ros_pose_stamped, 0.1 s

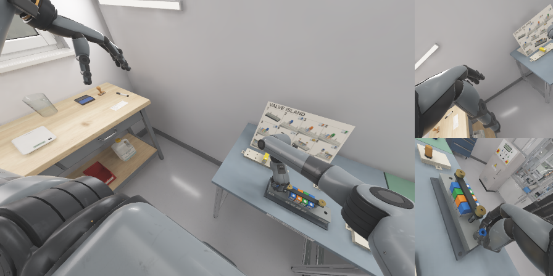R 542 -98 72, 1 0 -100, -83 -56 -1, 10, tips 16 34 123, 25 64 124, 6 58 124, -13 41 60. L 330 510 552, 0 0 -100, -100 0 0, 96, tips 17 13 122, 29 -106 123, 6 -107 125, -18 -107 121. Base. Camera 119 41 720, 58 35 -73, 51 -86 0
right_pose: {position: {x: 0.5423, y: -0.0978, z: 0.0717}, orientation: {x: -0.882, y: 0.471, z: -0.002, w: 0.002}}
right_gripper: {position: 0.0102}
right_thumb: {thumb_x: 0.0163, thumb_y: 0.0344, thumb_z: 0.1227}
right_index: {index_x: 0.0251, index_y: 0.0640, index_z: 0.1241}
right_middle: {middle_x: 0.0056, middle_y: 0.0584, middle_z: 0.1235}
right_ring: {ring_x: -0.0133, ring_y: 0.0407, ring_z: 0.0599}
left_pose: {position: {x: 0.3302, y: 0.5095, z: 0.5522}, orientation: {x: 0.707, y: -0.707, z: 0.000, w: 0.000}}
left_gripper: {position: 0.0960}
left_thumb: {thumb_x: 0.0169, thumb_y: 0.0127, thumb_z: 0.1219}
left_index: {index_x: 0.0291, index_y: -0.1060, index_z: 0.1235}
left_middle: {middle_x: 0.0056, middle_y: -0.1069, middle_z: 0.1246}
left_ring: {ring_x: -0.0180, ring_y: -0.1070, ring_z: 0.1210}
base: {forward: 0.0000, left: 0.0000, turn_left: 0.000}

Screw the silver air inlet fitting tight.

right_pose: {position: {x: 0.5421, y: -0.0991, z: 0.0726}, orientation: {x: -0.858, y: 0.513, z: -0.002, w: 0.002}}
right_gripper: {position: 0.0000}
right_thumb: {thumb_x: 0.0213, thumb_y: 0.0684, thumb_z: 0.1057}
right_index: {index_x: 0.0231, index_y: 0.0450, index_z: 0.1171}
right_middle: {middle_x: 0.0056, middle_y: 0.0434, middle_z: 0.1155}
right_ring: {ring_x: -0.0133, ring_y: 0.0417, ring_z: 0.0569}
left_pose: {position: {x: 0.3297, y: 0.5092, z: 0.5524}, orientation: {x: 0.707, y: -0.707, z: 0.000, w: 0.000}}
base: {forward: 0.0000, left: 0.0000, turn_left: -0.001}
